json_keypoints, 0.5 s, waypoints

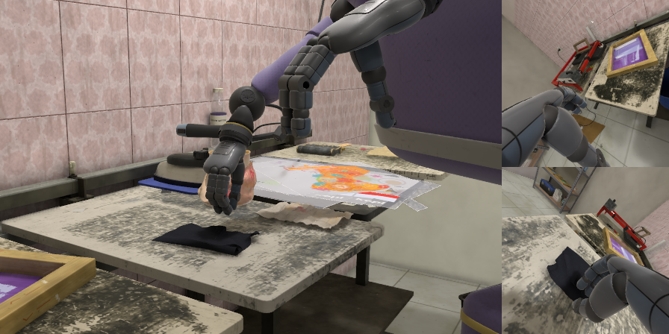R 269 -469 50, -1 0 -100, 83 56 -1, 15, tips 17 25 106, 26 55 107, 7 55 107. L 348 -10 252, 0 0 -100, -100 0 0, 83, tips 17 11 104, 26 -92 107, 7 -92 107. Camera 640 399 299, -43 -89 -19, -90 43 0
{"right": {"points": [269.6, -469.2, 169.7, 254.5, -479.1, 49.8, 283.4, -459.6, 49.6], "thumb": [16.9, 24.9, 105.8], "index": [26.3, 55.3, 106.6], "middle": [7.2, 55.3, 106.6]}, "left": {"points": [348.4, -10.5, 371.7, 296.9, -10.3, 251.8, 399.5, -10.2, 251.6], "thumb": [16.8, 10.8, 104.2], "index": [26.3, -91.8, 106.5], "middle": [7.2, -91.8, 106.5]}}

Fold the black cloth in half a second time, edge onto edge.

{"right": {"points": [288.2, -457.0, 184.6, 271.2, -461.1, 64.6, 304.5, -451.2, 64.6], "thumb": [16.9, 25.2, 105.8], "index": [26.3, 55.0, 106.4], "middle": [7.2, 55.0, 106.4]}, "left": {"points": [348.9, -10.2, 371.4, 297.4, -10.2, 251.5, 400.0, -10.1, 251.4]}}
